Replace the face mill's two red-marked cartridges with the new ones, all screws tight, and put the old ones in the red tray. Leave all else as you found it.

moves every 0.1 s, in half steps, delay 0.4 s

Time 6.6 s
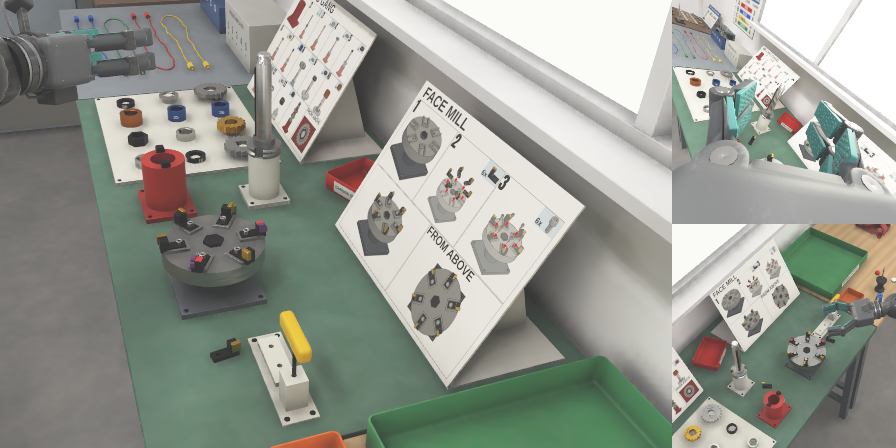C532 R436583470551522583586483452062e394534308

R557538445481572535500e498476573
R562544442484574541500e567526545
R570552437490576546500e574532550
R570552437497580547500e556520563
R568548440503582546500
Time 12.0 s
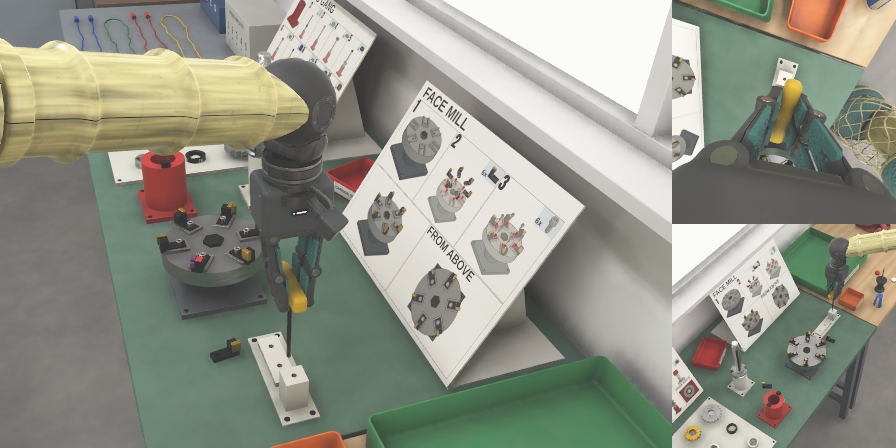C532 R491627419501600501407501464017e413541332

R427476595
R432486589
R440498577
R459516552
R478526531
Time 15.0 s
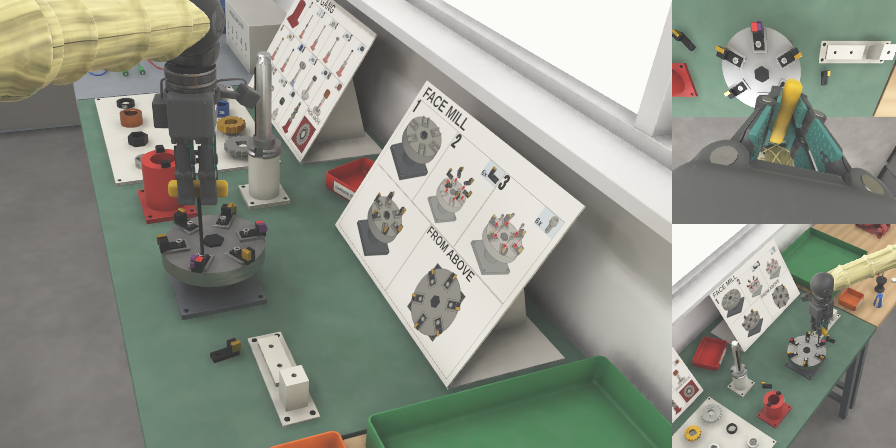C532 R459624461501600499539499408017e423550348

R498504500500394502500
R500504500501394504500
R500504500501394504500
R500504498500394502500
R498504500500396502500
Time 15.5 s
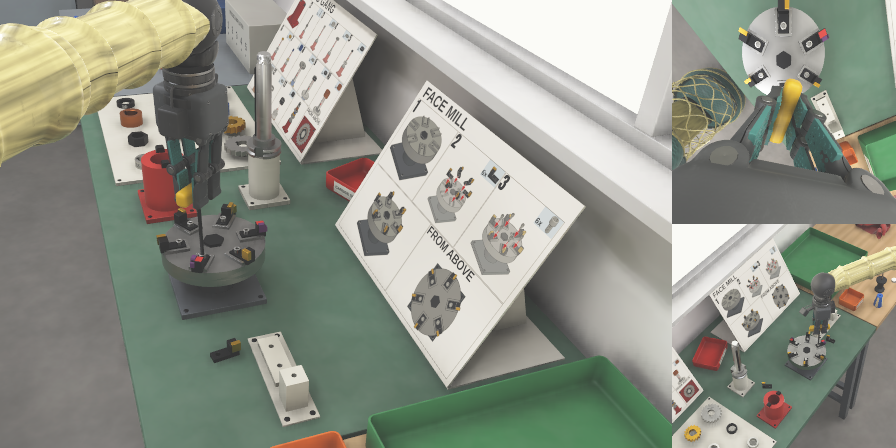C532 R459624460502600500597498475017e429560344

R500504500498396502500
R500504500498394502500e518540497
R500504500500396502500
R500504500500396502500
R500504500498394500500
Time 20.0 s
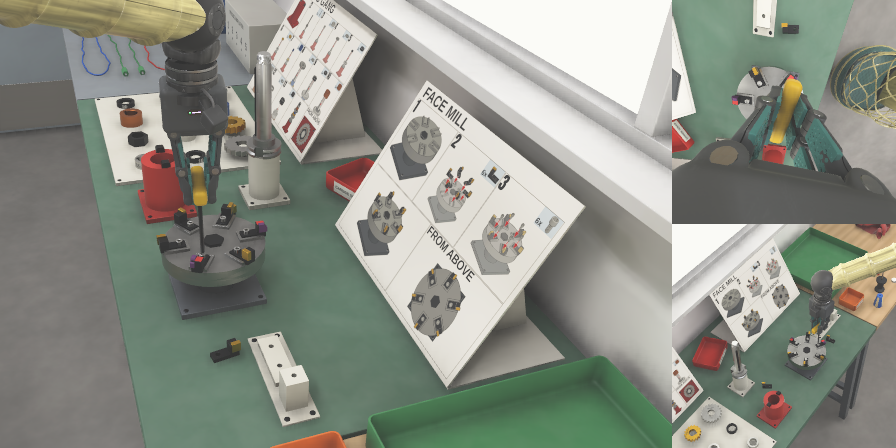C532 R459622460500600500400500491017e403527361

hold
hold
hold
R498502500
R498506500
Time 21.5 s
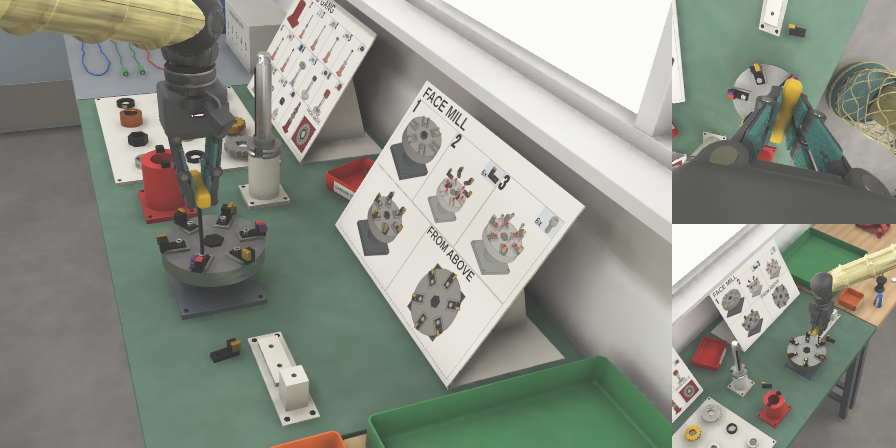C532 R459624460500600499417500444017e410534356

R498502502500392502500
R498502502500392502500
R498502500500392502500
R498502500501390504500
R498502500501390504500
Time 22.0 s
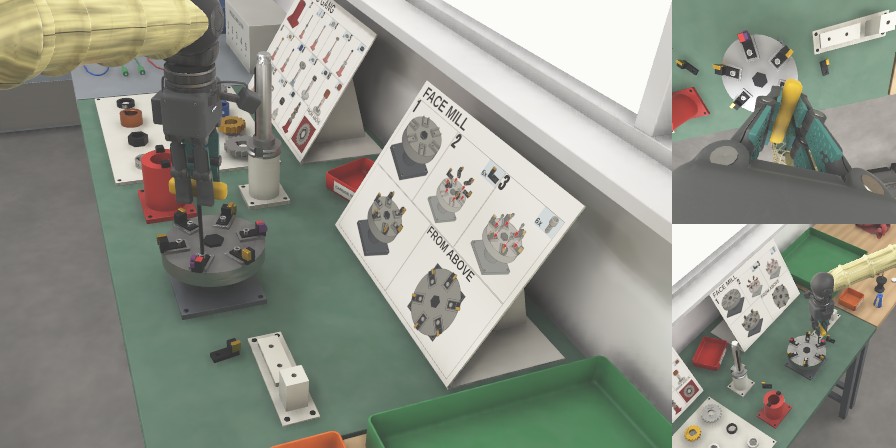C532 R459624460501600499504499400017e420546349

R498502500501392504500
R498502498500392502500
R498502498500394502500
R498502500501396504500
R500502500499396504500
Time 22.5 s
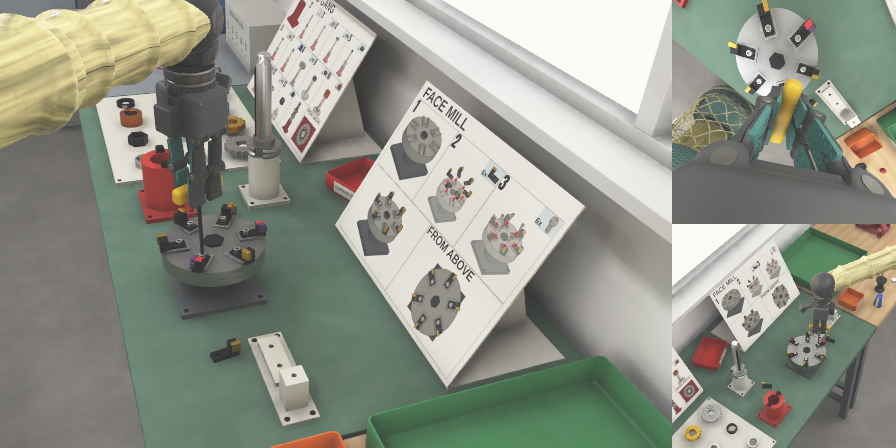C532 R459624460501600499588499452017e427557345

R498502500498396502500
R498502498498398502500
R500502498500398502500
R500502498498396502500
R500502500498396502500
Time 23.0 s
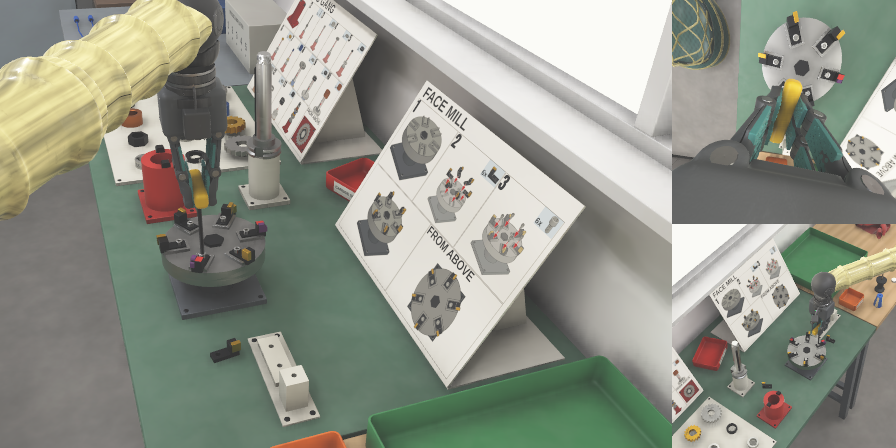C532 R459624460501600500583499556017e432566343

R500502500498398502500e516536502
R500502500498396500500
R500502500498396500500
R500502500498398500500
R502500500498420500500
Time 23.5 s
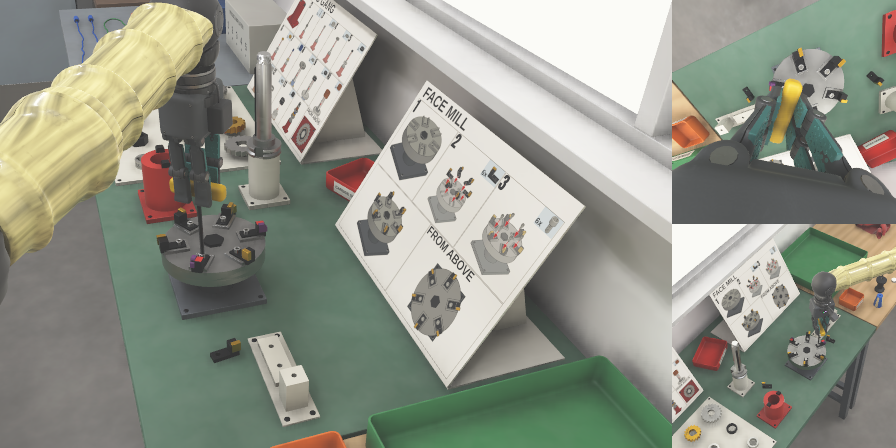C532 R459624460501600500509500600017e436575342

R502496500500468502500
R500492500500510500500
R498488500500532498500
R498488500500552498500
R498496500500578500500
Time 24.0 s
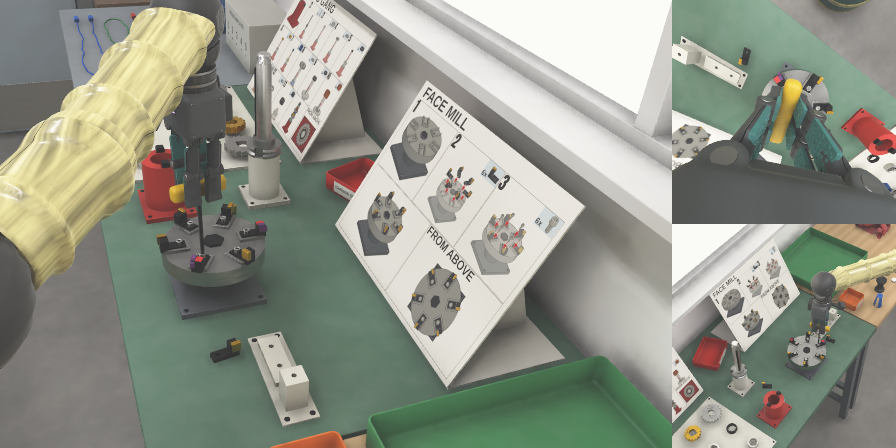C532 R459624460499600500441499580017e438580343

R498500500500594500500e492482501
R498498502500600500500
R498498500500600500500
R498498500500602500500
R498500502500604500500
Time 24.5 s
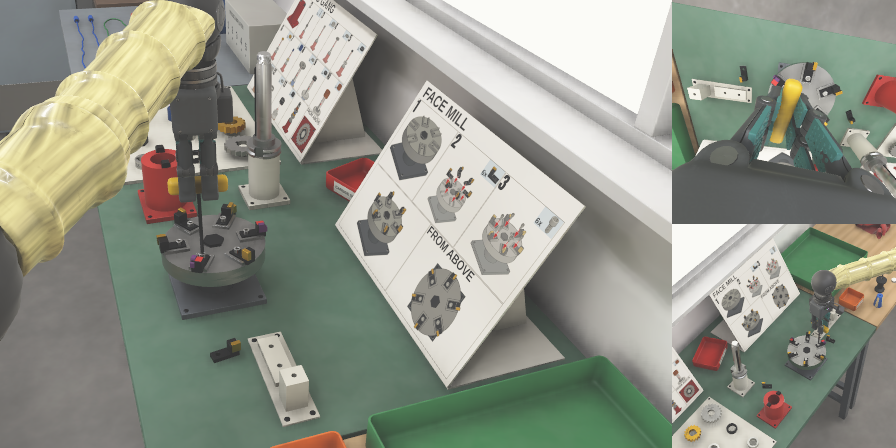C532 R459622460500600500506500600017e436575343

R498500502500606500500
R498498500502606498500
R498498500502606498500
R500498500500604500500
R500500502500604500500
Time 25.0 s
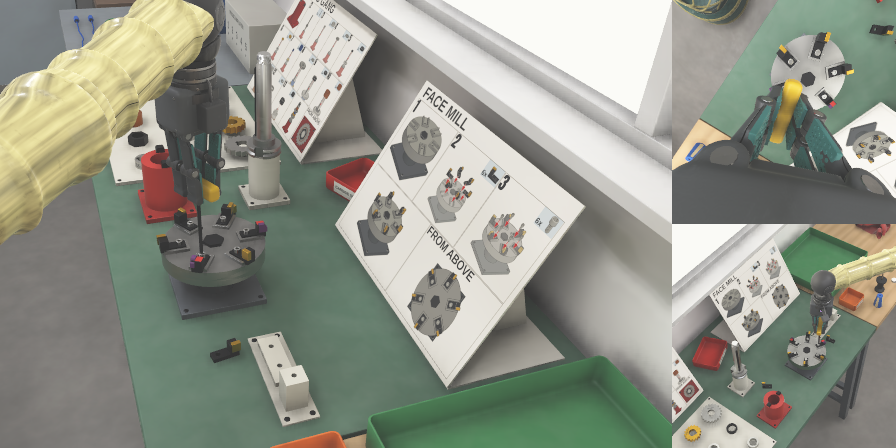C532 R459622460500600500587500549017e432567343

R500500502500604500500e485470506
R498498500500606500500
R500498500502606500500
R500498502500604498500
R500498502500604498500
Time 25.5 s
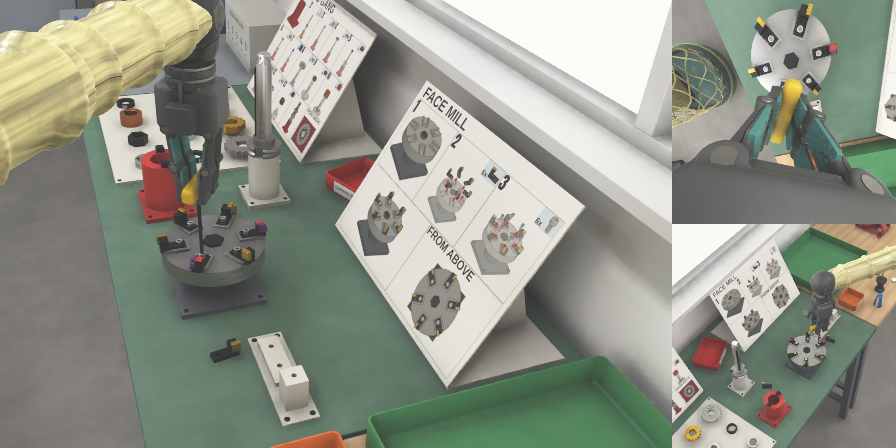C532 R459622460500600500593500462017e427558345

R500500502500606500500
R500498500500608500500
R500498500500610500500
R500498500500610498500
R500498500500612498500
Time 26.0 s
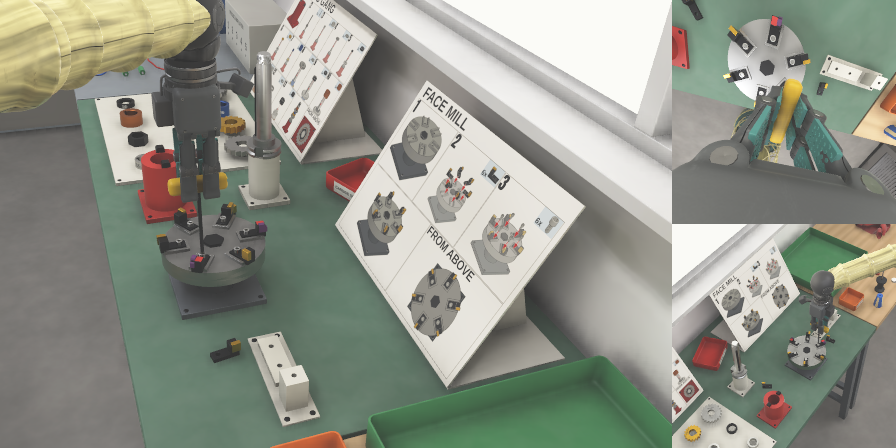C532 R459622461500600500517500401017e421547348

R500498498500612500500
R500498498500610500500
R500498500500610498500
R500500500500590498500
R498500500500544500500
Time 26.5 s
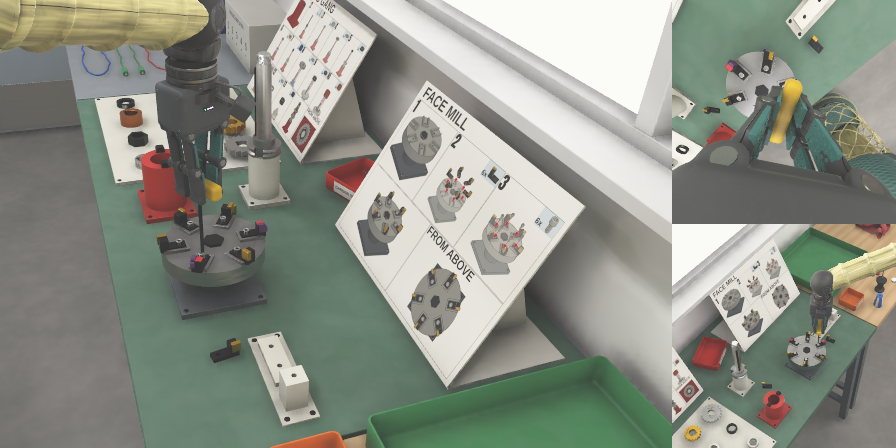C532 R459622460500600500421500438017e410534355

R500502500
hold
R500504500
R498508500
R498510500
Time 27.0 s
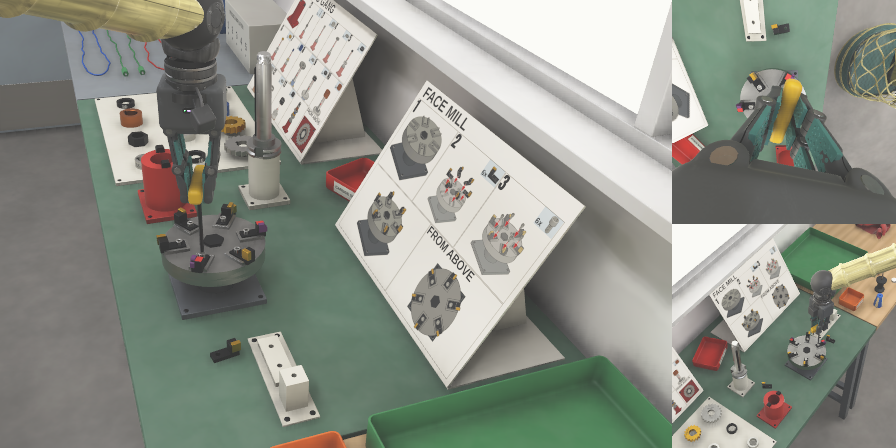C532 R459623460500600500400500495017e403527361

hold
hold
R500504500500454500500
R500504502500408500500
R500502500500394502500
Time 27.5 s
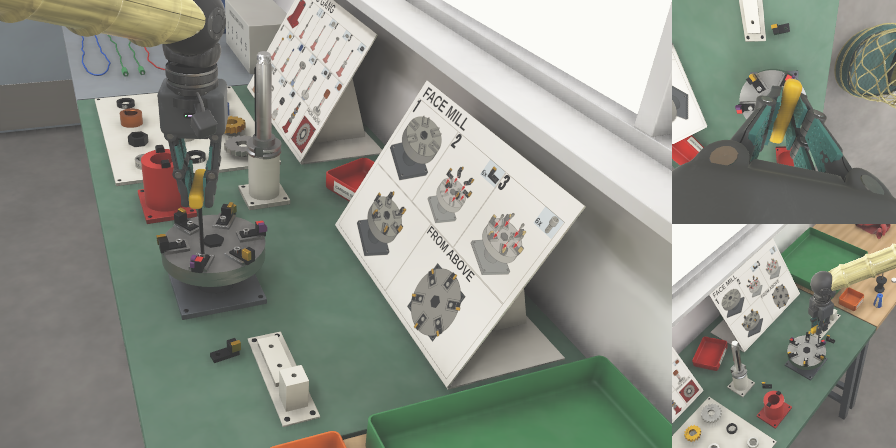C532 R459624460500600500400500495017e403527361

R500502500500392502500
R498502500500392502500
R498502500500392502500
R500502500500390502500
R500502500500390502500
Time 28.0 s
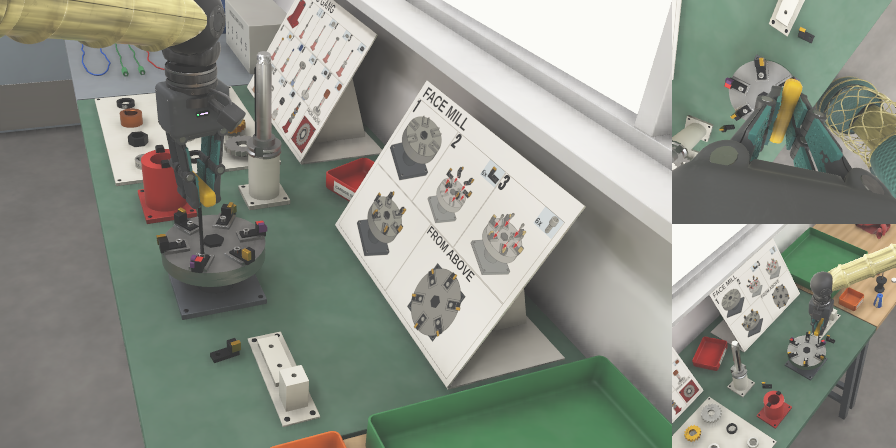C532 R459624460501600499430500429017e412536354

R498502500501392504500
R498502500500392502500
R498502500500390502500
R498502500500392502500
R498502500501392504500
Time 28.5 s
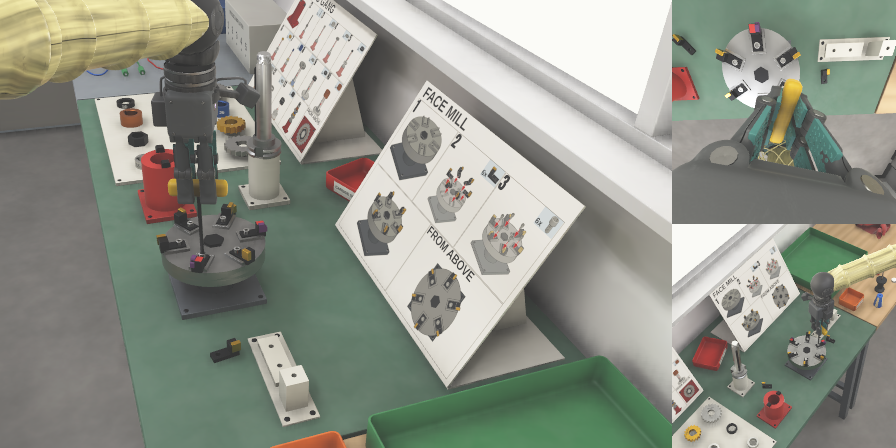C532 R459624460501600499525499403017e421548348

R498502500501392504500
R498502500500394502500
R498502500500394502500
R500502500498396502500
R500502500498396502500
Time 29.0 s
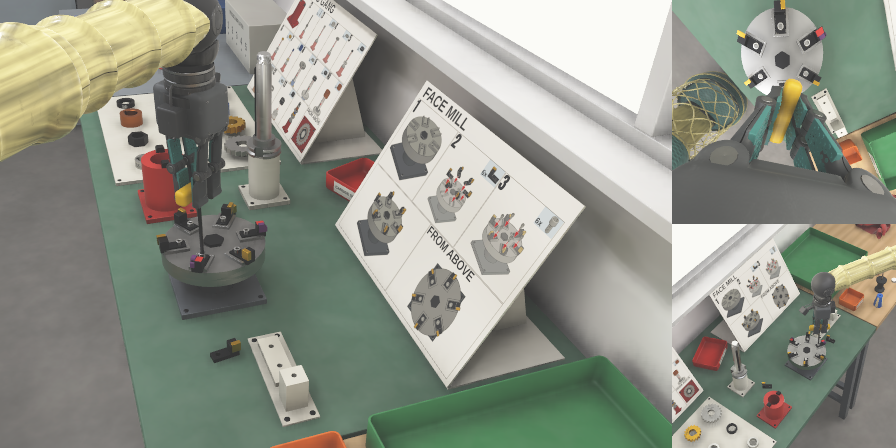C532 R459624460501600500598499480017e428559344

R500502498498396502500
R500502498500398502500e520542495
R500502498498396502500
R500502500498396502500
R500502500498396502500
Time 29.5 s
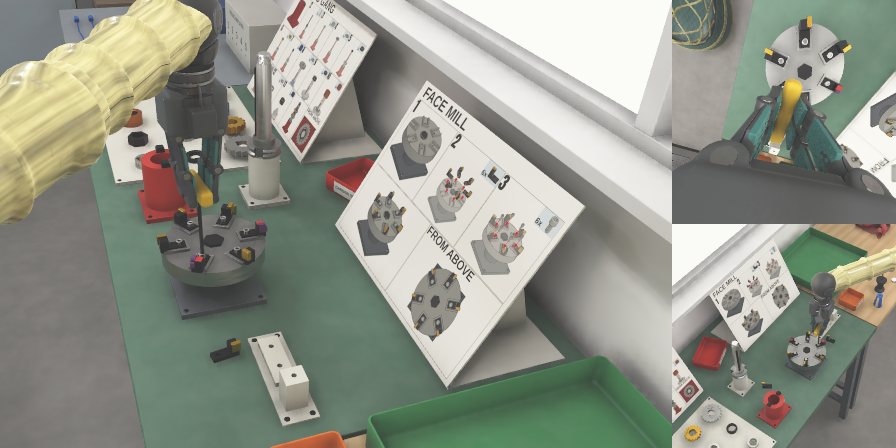C532 R459624460501600500577499564017e433568343

R500502500498398500500
R500502500498398500500
R500502500498396502500
R502500500500420502500
R500496500500468500500
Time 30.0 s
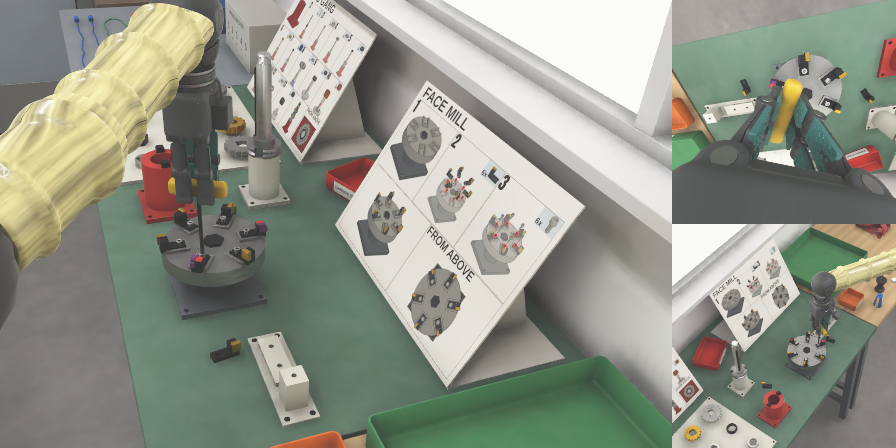C532 R459624460501600500480500598017e437576343

R500490500500510500500
R498488500500532498500
R498490500500552498500
R498496500500578500500e494484501
R500500500500594500500
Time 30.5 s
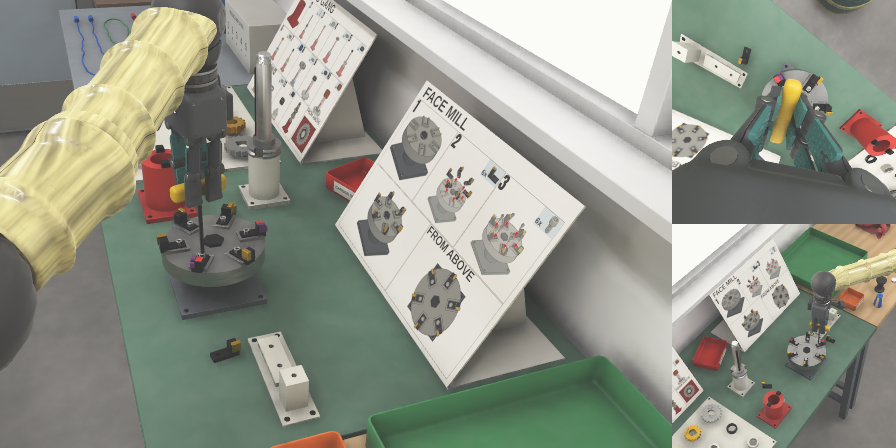C532 R459623460500600500444500583017e438579343

R498500500500600500500
R498498500500600500500
R498498502500602500500
R498498502502604500500
R498500500502606500500
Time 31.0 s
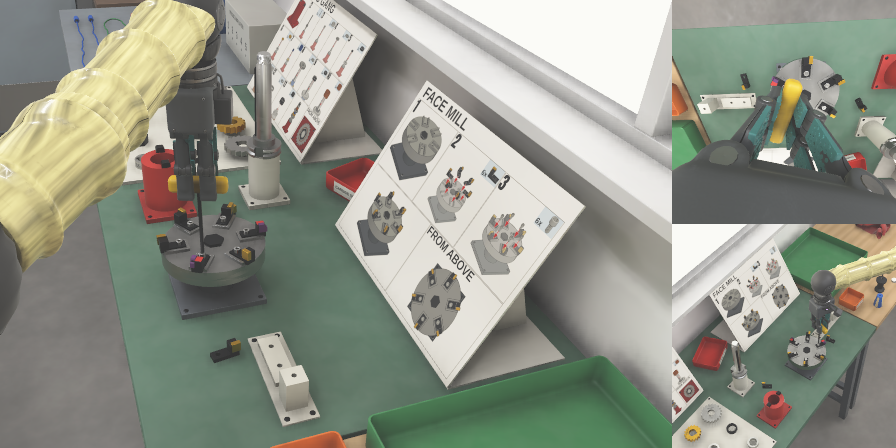C532 R459622460500600500525500597017e436574343

R498498500500606500500
R500498500500604500500e484472504
R500500502500604498500
R500498500500606498500
R498498502500606500500
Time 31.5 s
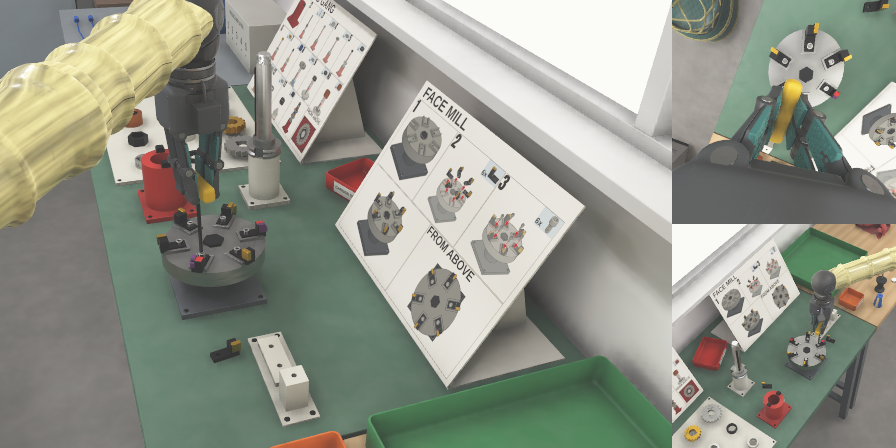C532 R459622460500600500592500540017e431565343

R498498502500606500500
R500500500500606498500
R500498500502604498500
R500498502502604500500
R500498500500606500500e478466513
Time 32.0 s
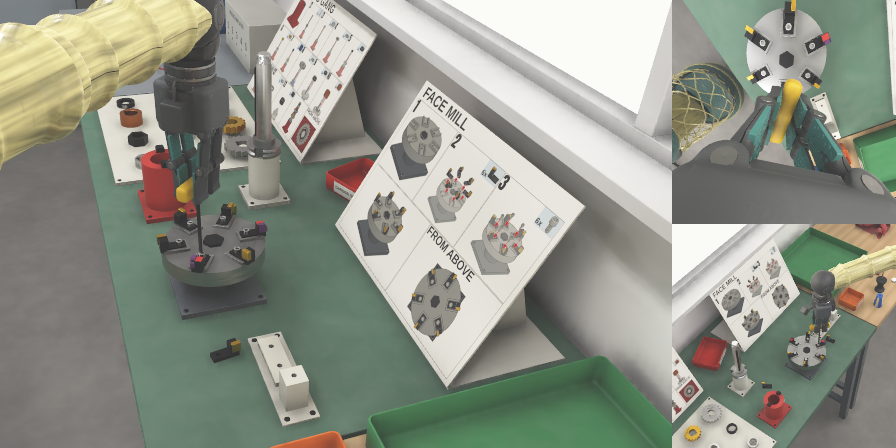C532 R459622460500600500576500436017e426555346

R500500500500608500500
R500498500500610500500
R500498500500610498500
R500498500500610498500
R500498500500610500500
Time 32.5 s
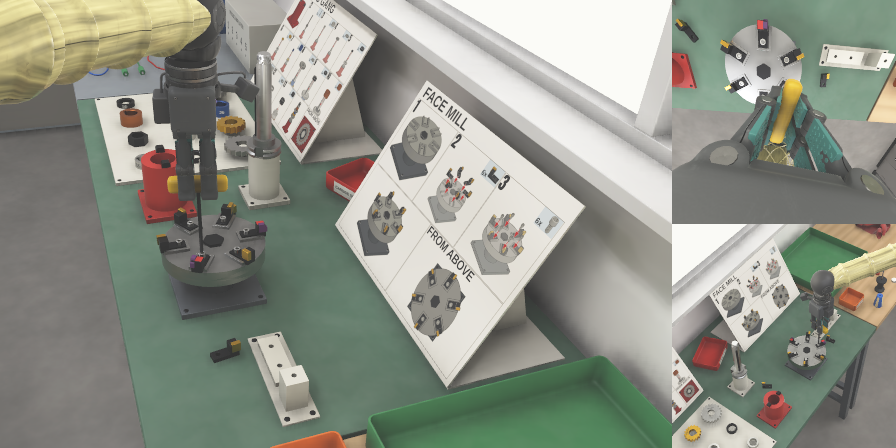C532 R459622460500600500485500401017e419545349

R500498500500610500500
R500500500500610498500
R498500500500590498500
R498498500500546500500
R500500500
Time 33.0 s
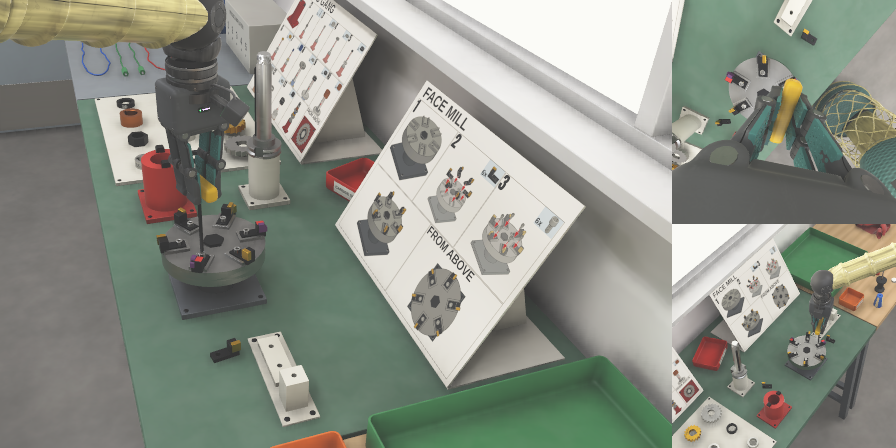C532 R459622460500600500411500455017e408533356

R502504500
R500506500
R498508500
R498508500
R500504500
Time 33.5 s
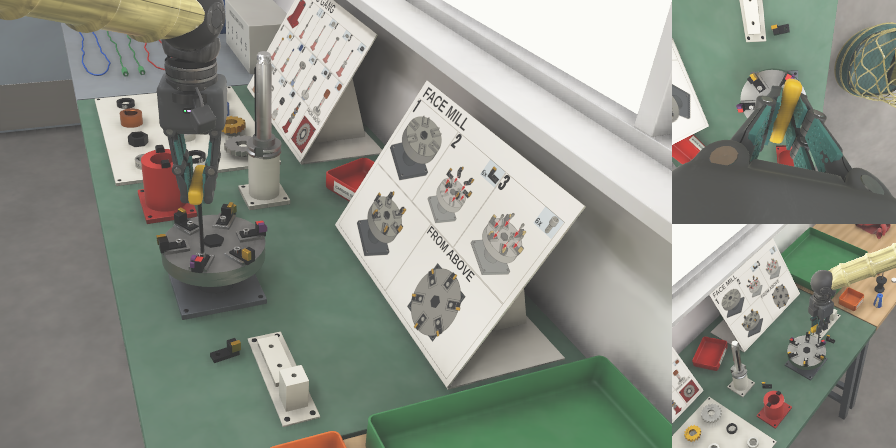C532 R459623460500600500400500496017e403528360

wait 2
R500504500500454500500
R498504500500408500500
R500504500500394502500
R500504500500392502500
R500504502500392502500
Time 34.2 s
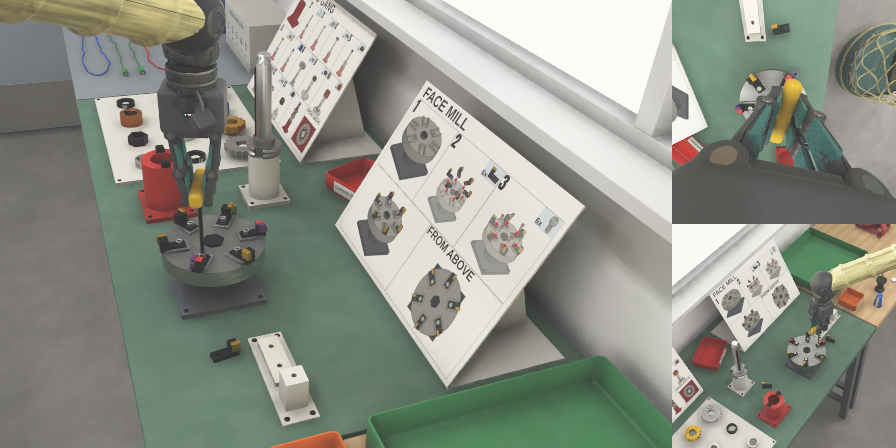C532 R459623460500600500400500491017e405529359

R500504502500392502500
R500502500502392502500
R498502500502392502500
R498502500500390502500
R498502500500392502500
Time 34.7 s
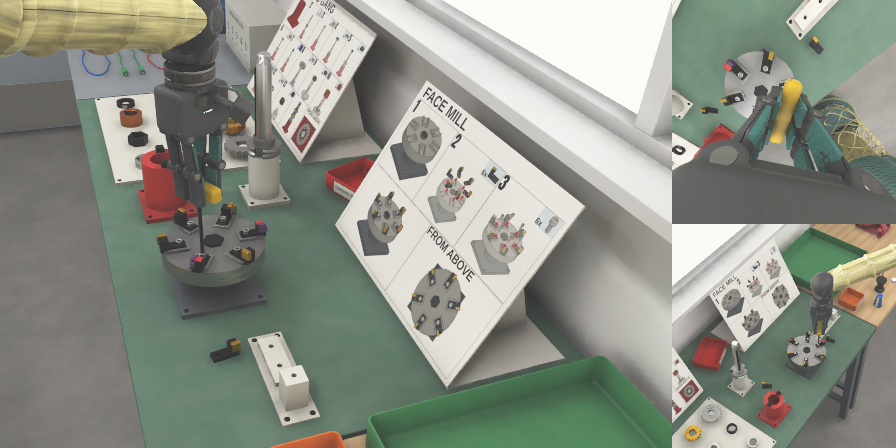C532 R459623460501600499455499411017e416541351

R498502500501392504500
R498502500501392504500
R498504500501392504500
R498504500500392502500
R498504500500392502500
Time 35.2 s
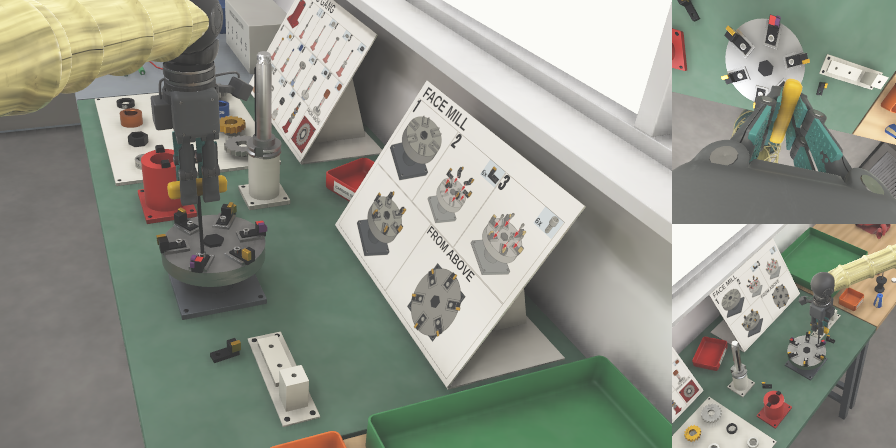C532 R459623460501600499553499415017e425553346

R500504500501394504500
R500504500499396504500
R498502500498398502500
R498502500500398502500
R500502498500396502500
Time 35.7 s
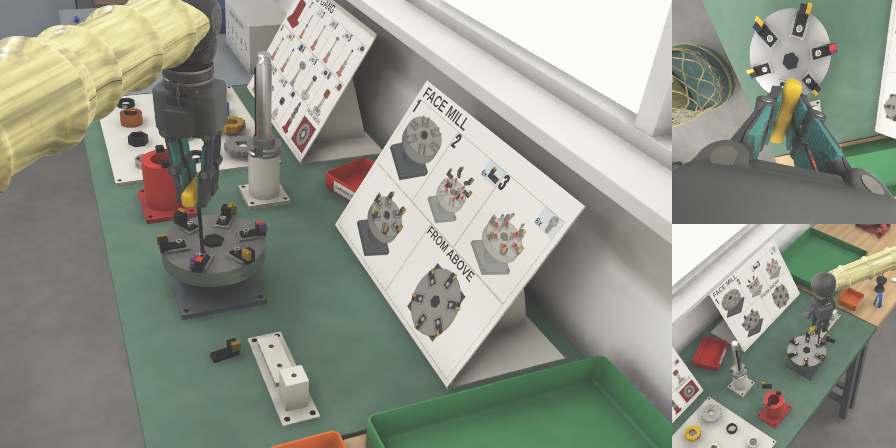C532 R459623460501600500599499511017e430563344

R500504498500396502500
R500504500498396502500
R500504500498398502500
R500504500498398500500
R500504500500396500500e514534500
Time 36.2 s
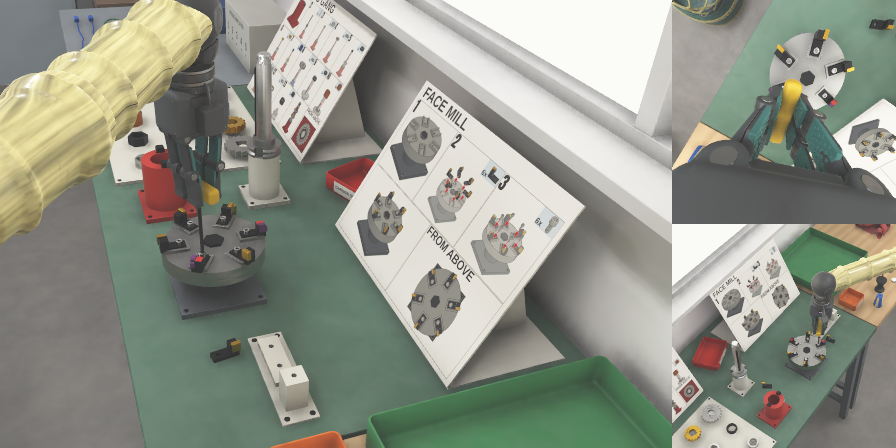C532 R459623460501600500546499589017e434571342

R500504500500396502500
R502500500500420502500
R500496500500468500500
R498492500500510500500
R498488500500532498500
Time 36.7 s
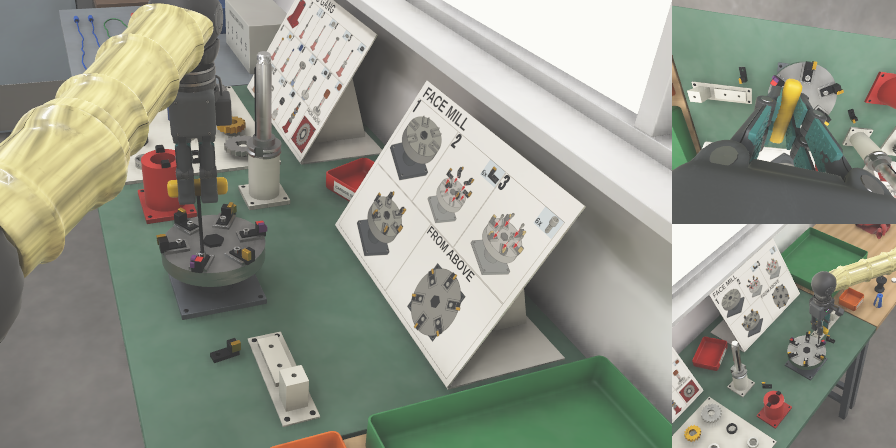C532 R459623460501600500461500592017e438579343

R498490500500552500500
R498496502500578500500
R500500500500594500500
R498498500500600500500e490478499
R498498500500602500500
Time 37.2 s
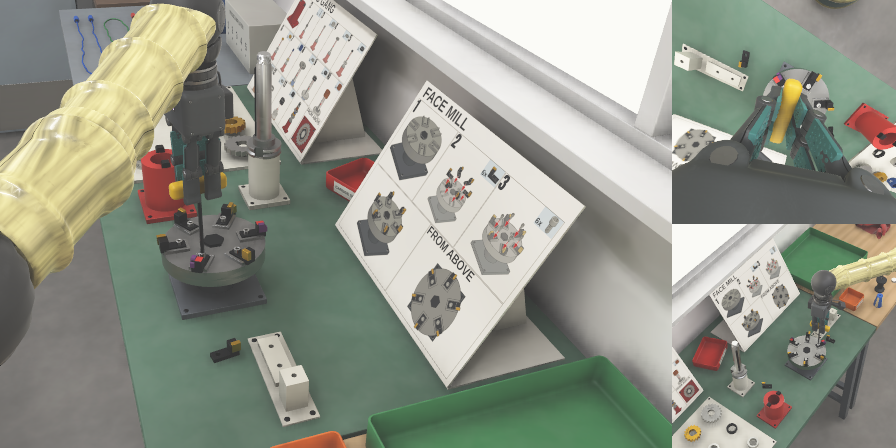C532 R459622460500600500455500589017e437578343

R500500502500602500500
R498498502500604500500
R498498500500606500500
R500498500502604498500
R500498500500604498500
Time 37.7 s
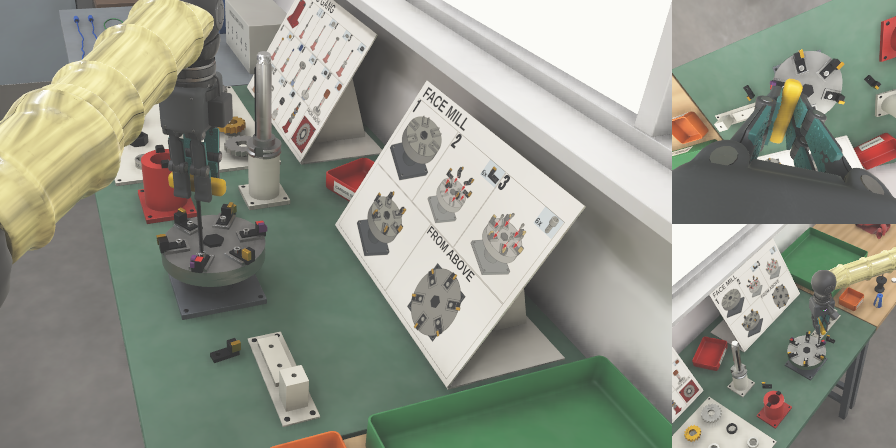C532 R459622460500600500552500585017e434570343

R498498500500606500500e486472504
R498498502502606500500
R500500502502604500500
R500500500500604500500
R498500500500606500500
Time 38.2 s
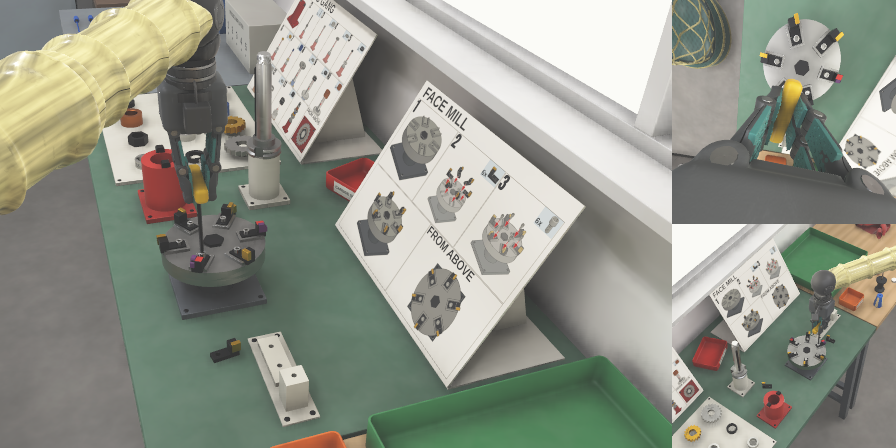C532 R459622460500600500599500511017e430562344

R498498500500606500500
R500498500500604498500
R500498502500606498500
R500498500500608500500
R500498500500610500500
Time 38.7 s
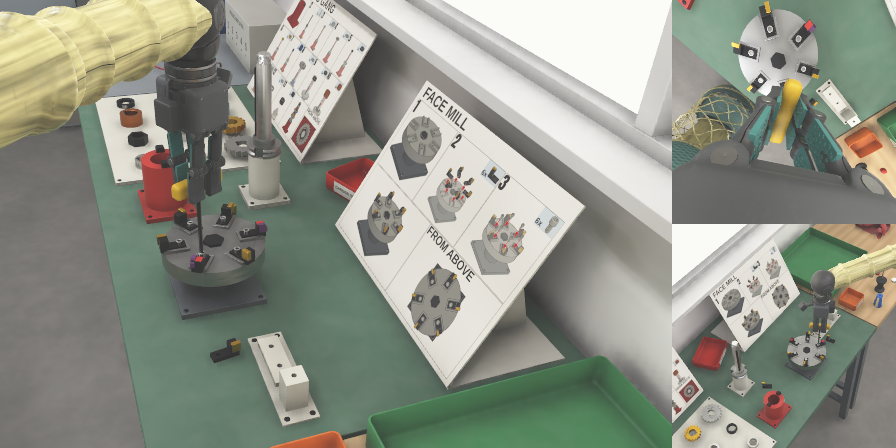C532 R459622460500600500562500422017e424552346

R500498500500610500500
R500498500500610500500
R500500500500610498500
R500500500500610498500
R500498500500612500500
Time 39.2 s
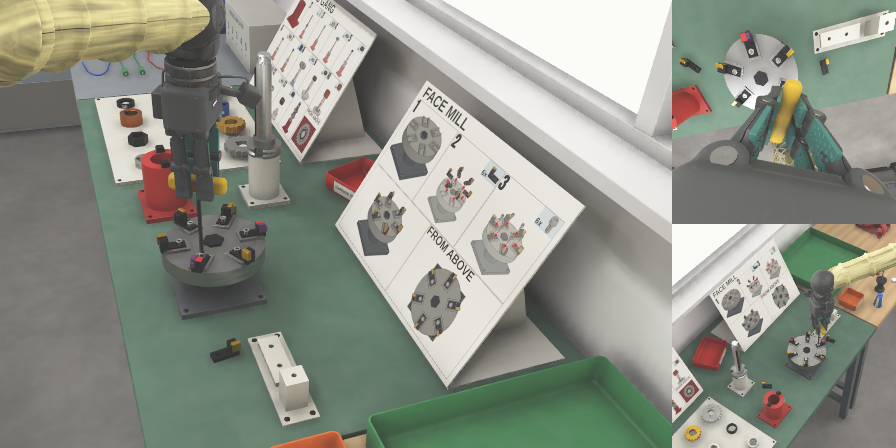C532 R459622460500600500464500407017e415540351

R500498500500590500500
R500500500500544500500
hold
R500504498
R498506500500500500500
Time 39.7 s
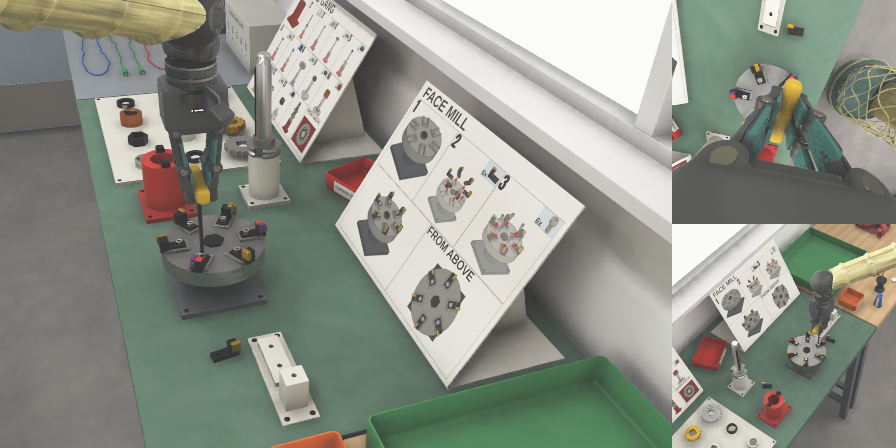C532 R459622460500600500401500484017e404528360

R498508500
R500508500
R500504500500500500500
hold
hold
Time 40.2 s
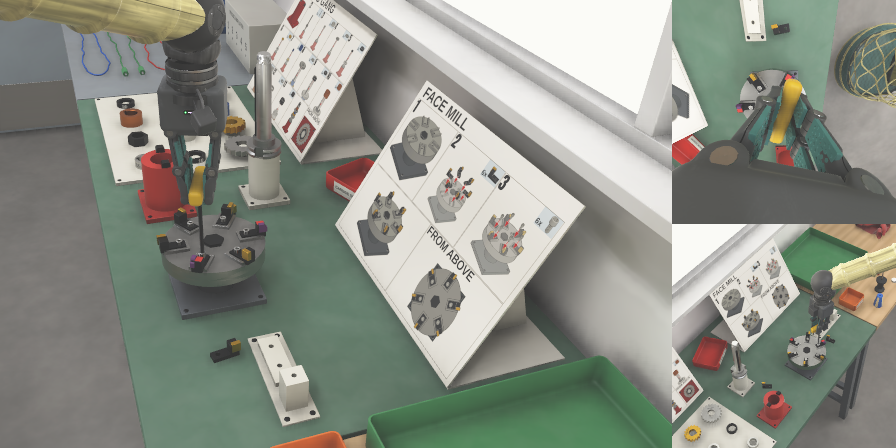C532 R459623460500600500400500495017e403527361

R500504500500452500500
R500504500500404500500
R500504500500390502500
R500504500500388502500
R500502502500388502500
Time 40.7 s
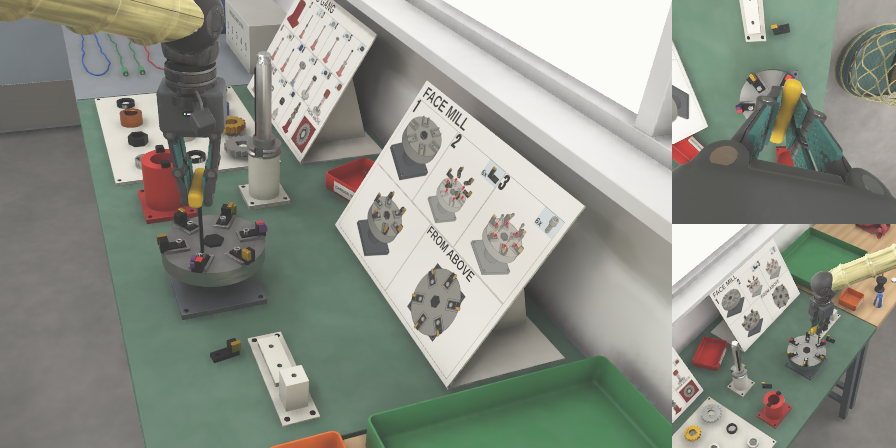C532 R459623460501600499404501471017e405529359

R500502502500388502500
R500502500501388504500
R498502500500386502500
R498502500500388502500
R498502500501392504500
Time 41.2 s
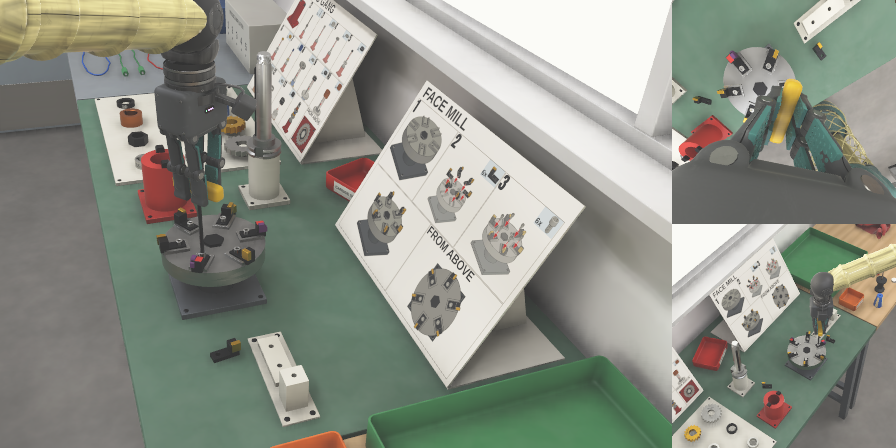C532 R459623460501600499478499402017e416541351

R500502500501394504500
R498502500500394502500
R498502500500392502500
R498502500500392502500
R500502498501394504500
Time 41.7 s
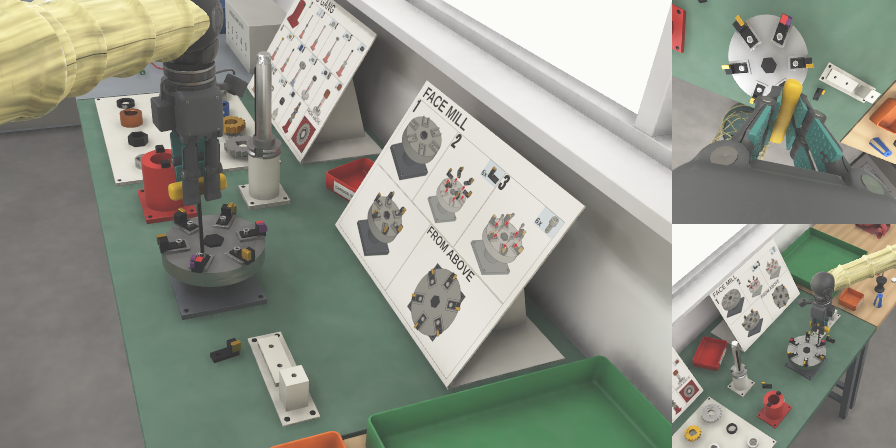C532 R459623460501600500573499432017e425553346

R500502498501392504500
R500502500498392502500
R498502500498392502500
R498502500498394502500
R500502498500396502500
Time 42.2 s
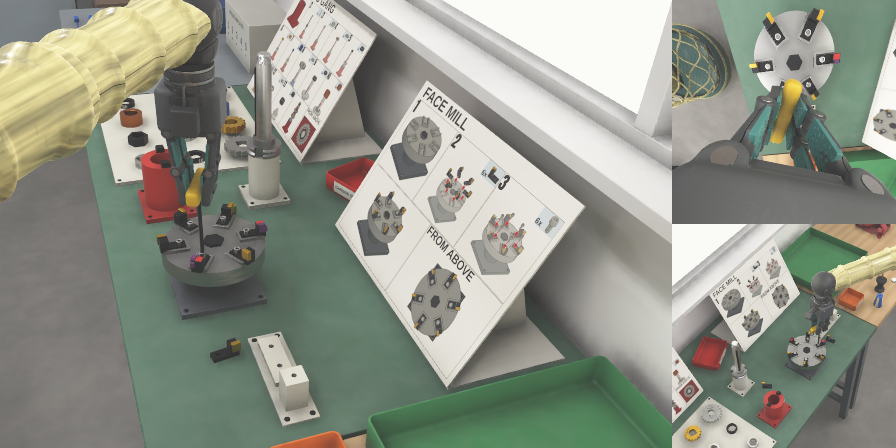C532 R459623460501600500599499517017e431563343

R500502498500398502500e518540495
R500502500498398502500
R500502500498396502500
R500502500498396500500
R500502500500398500500
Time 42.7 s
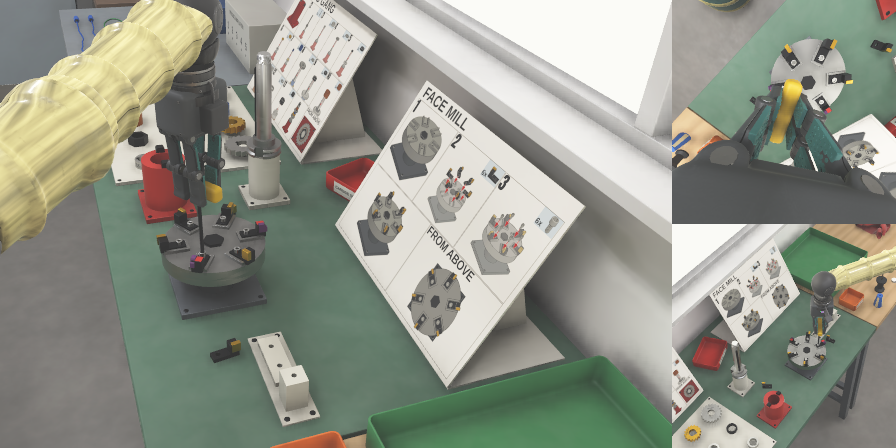C532 R459623460501600500540499592017e435572342

R500502500500398500500
R500502502498398500500
R502502500498428500500
R500502500500470500500
R500502500
